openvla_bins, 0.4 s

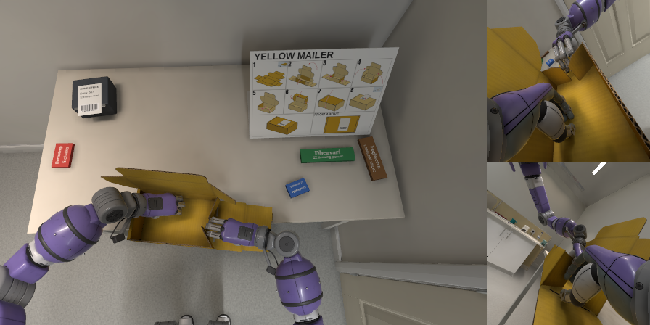R -87 212 868, -66 9 75, -72 -37 -59, 21, tips 15 28 124, 21 64 125, 4 66 125, -13 66 122. L -229 155 901, -2 26 96, -99 15 -6, 11, tips 15 -35 122, 21 -59 123, 4 -63 124, -12 -66 122. Base. Camera 1721, 1 -32 -95

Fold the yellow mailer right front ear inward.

113 131 127 128 122 108 60 128 128 128 128 129 129 128 128 128 128 128 127 128 128 128 128 128 128 52 128 128 128 128 128 128 128 128 128 128 128 128 128 128 128
